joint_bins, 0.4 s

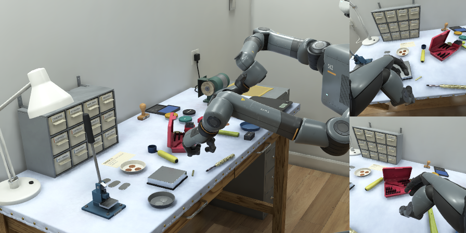R joints 72 80 -67 126 -129 80 -53, 538 -176 133, 36 29 -89, 64 -77 1, 40, tips 17 19 123, 26 75 125, 6 75 125, -13 40 67. L joints 58 39 -32 74 82 -76 12, 682 110 121, -33 -34 -88, -85 51 12, 16, tips 17 -24 108, 26 -69 109, 6 -44 75, -13 -40 66. Torso joints 548. Camera 1025 1454 760, -18 -92 -35, -98 20 -4

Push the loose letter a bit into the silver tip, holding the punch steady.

done
